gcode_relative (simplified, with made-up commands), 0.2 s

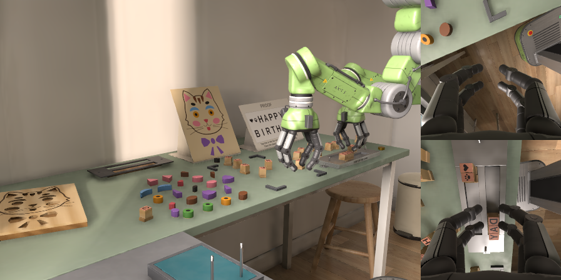R 293 -8 820, -2 -13 -99, -99 14 0, 28, tips 18 -22 147, 18 22 147, -18 22 146, -18 -22 146. L 224 497 872, 0 0 -100, -50 -86 0, 28, tips 18 22 147, 18 -22 147, -18 -22 146, -18 22 147. Base. Camera -296 1433 1170, 65 -73 -22, -75 -66 0

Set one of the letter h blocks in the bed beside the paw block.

T1 G91 G1 X25.1 Y-15.7 Z11.6 A1.8 B-0.6 C1.0 S28.3
T2 G91 G1 X0.0 Y0.0 Z0.0 A0.0 B0.0 C0.0 S27.3
